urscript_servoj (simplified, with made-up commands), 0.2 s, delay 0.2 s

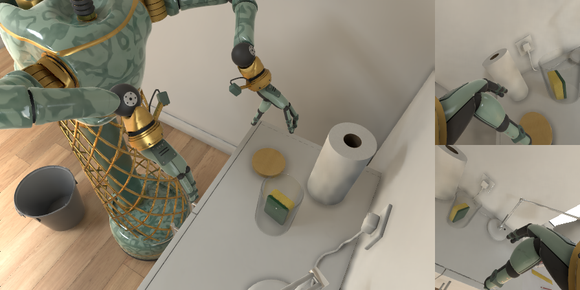R joints 145 41 44 128 79 63 -85, 398 -167 265, 1 1 -100, 97 -24 1, 80, tips 13 -7 104, 18 86 105, 3 86 105. L joints 97 45 74 109 51 63 -81, 479 131 184, 10 -24 -97, -96 -28 -3, 81, tips 13 10 103, 18 -89 104, 3 -89 105. Torso joints 737. Camera 640 -409 848, -31 50 -81, 85 52 0
right: servoj([2.5388, 0.7180, 0.7670, 2.2262, 1.3868, 1.1016, -1.4756])
right: rq_move(0)
right: set_thumb([0.013, -0.007, 0.104])
right: set_index([0.018, 0.086, 0.105])
right: set_middle([0.003, 0.086, 0.105])
left: servoj([1.6994, 0.7836, 1.2955, 1.9021, 0.8867, 1.0934, -1.4194])
left: rq_move(0)
left: set_thumb([0.013, 0.010, 0.103])
left: set_index([0.018, -0.089, 0.104])
left: set_middle([0.003, -0.089, 0.105])
set_torso([0.737])

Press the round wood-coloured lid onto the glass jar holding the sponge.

right: servoj([2.5468, 0.7317, 0.7562, 2.2390, 1.3864, 1.1066, -1.4808])
right: set_middle([0.004, 0.086, 0.105])
left: servoj([1.3927, 0.7128, 1.2689, 1.7346, 0.5428, 0.9424, -1.1708])
set_torso([0.739])
